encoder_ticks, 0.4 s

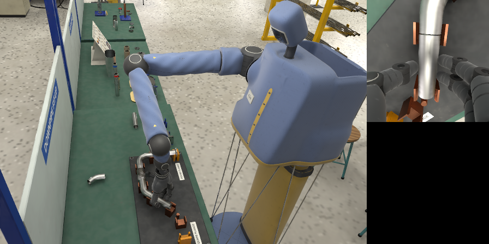R joints 89 13 -113 110 -68 -9 -35, 589 67 66, -1 1 -100, -76 -65 0, 31, tips 0 -28 176, 15 26 178, -15 26 178. Torso joints 848. Base. Camera 838 942 1240, -28 -75 -60, -95 29 8
3058,2197,762,3300,1276,1946,1644,31,0,-28,176,15,26,178,-15,26,178,848,0,0,2048

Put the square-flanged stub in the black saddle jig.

3072,2201,772,3314,1267,1959,1655,44,0,-34,177,15,32,178,-15,32,178,849,0,0,2048
